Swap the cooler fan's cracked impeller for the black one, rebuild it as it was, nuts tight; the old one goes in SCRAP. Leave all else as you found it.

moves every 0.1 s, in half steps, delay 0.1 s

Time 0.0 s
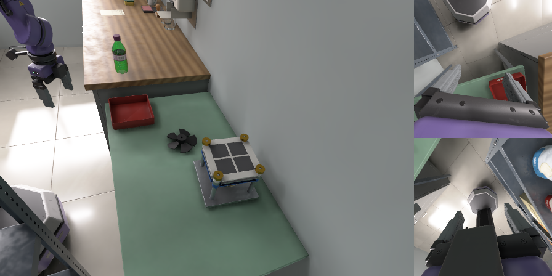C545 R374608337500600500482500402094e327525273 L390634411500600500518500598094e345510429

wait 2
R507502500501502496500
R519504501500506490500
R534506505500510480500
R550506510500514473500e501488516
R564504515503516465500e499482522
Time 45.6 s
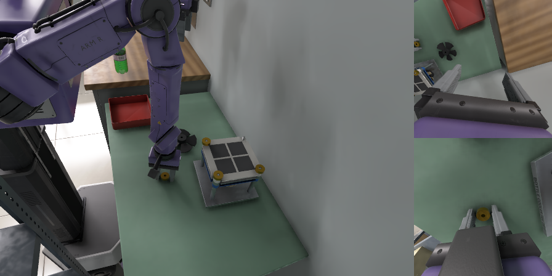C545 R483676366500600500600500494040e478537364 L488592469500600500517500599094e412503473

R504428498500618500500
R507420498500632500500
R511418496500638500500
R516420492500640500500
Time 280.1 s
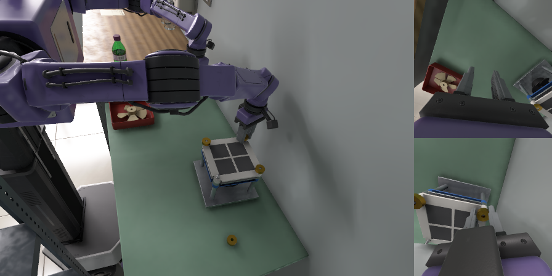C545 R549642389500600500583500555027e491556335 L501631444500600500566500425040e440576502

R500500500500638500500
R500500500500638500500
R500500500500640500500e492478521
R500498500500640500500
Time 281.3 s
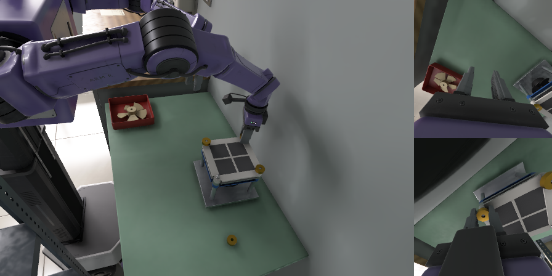C545 R549642389499600500481500402027e487547348 L501631444500600500566500425040e440576502

R499498502500640500500e489488529
R499498502500638500500
R499498502500630500500
R499498502498594499500
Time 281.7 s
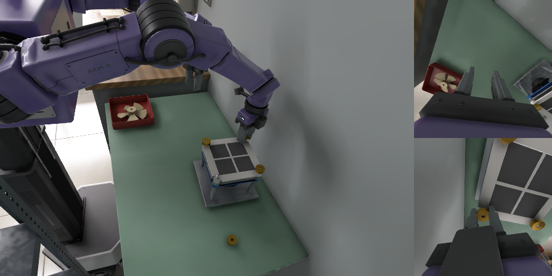C545 R549642388499600500417499444027e486545353 L501631444500600500566500425040e440576502

R499498502498554499513
hold
hold
R500500500500500500500
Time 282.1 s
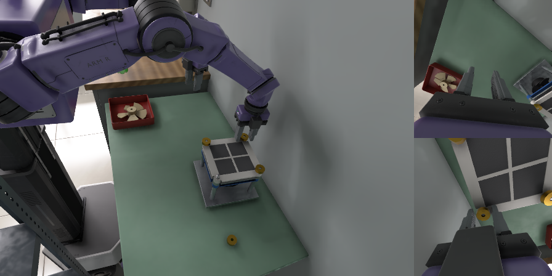C545 R549642389500600500401500483040e484544356 L501631444500600500566500425040e440576502

R501500498500492500500
R501500498500456500500
R498500499500414500500
R498500499500380500500e512508467
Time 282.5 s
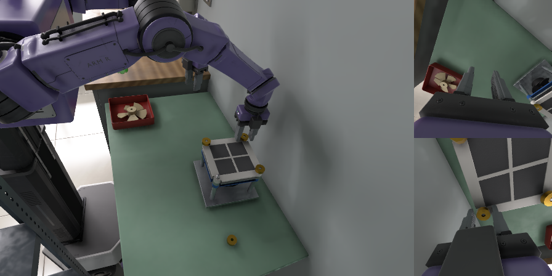C545 R549642389500600500403500477040e484544356 L501631444500600500566500425040e440576502

R498502499500366500500
R501500498500362500500
R500500500500362500500
R500498500500362500500
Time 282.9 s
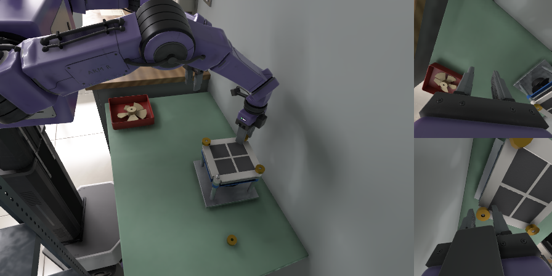C545 R548642389500600500440500420040e486545350 L501631444500600500566500425040e440576502

R500500500500362500500e512518467
R500500500500362500500
R500500500500362500500
R500500500500362500500
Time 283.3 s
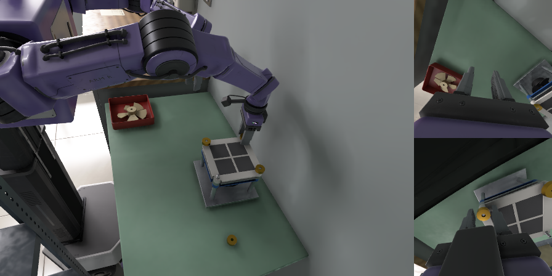C545 R548642389500600500505500400040e488548345 L501631444500600500566500425040e440576502

R500500500497362500500e507522470
R500500500498362499500
R500500500500362500500
R500500500500362500500
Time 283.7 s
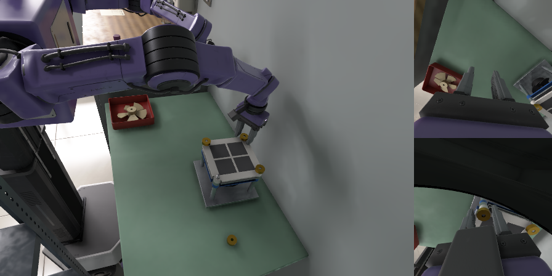C545 R548642389500600499580500440040e490551341 L501631444500600500566500425040e440576502

R500500500500362500500
R500500500500362500500
R500500500500362500500e507528478
R500500500500362500500
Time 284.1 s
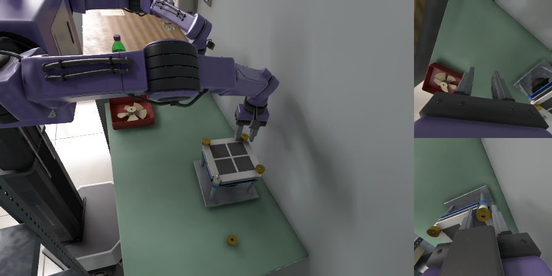C545 R549642389500600500599500514040e491554337 L501631444500600500566500425040e440576502

R500500500500368500500
R501500498500404500500
R500500500
hold
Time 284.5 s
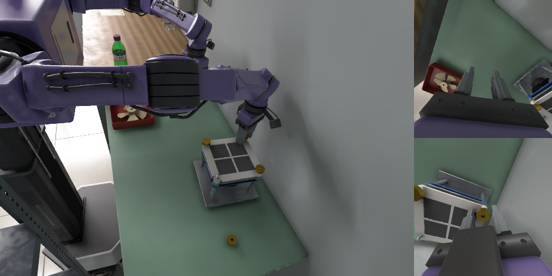C545 R549642389500600500564500577040e491558334 L501631444500600500566500425040e440576502

R500500500498496499460
hold
R500500500500500500500
hold
